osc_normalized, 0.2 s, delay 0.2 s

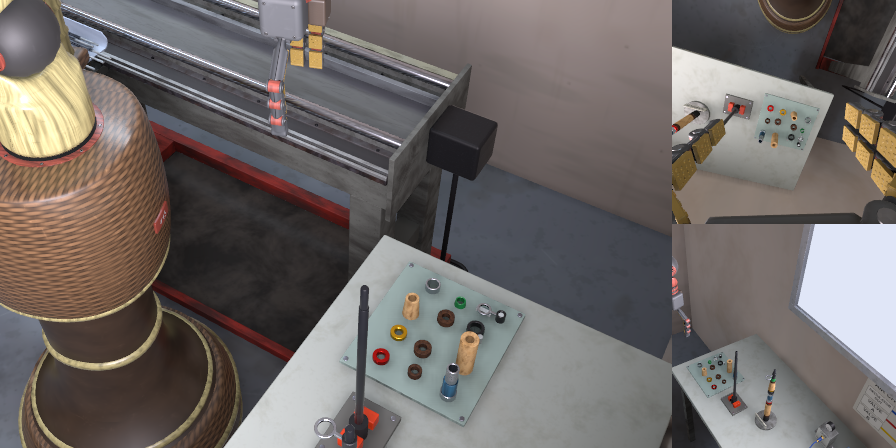R 491 -107 479, 0 0 -100, 2 100 0, 132. Camera 707 -913 1166, -13 65 -75, 98 20 0

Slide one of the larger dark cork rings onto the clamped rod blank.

[0.194, -0.033, -0.092, -0.021, -0.033, -0.197, -0.21]
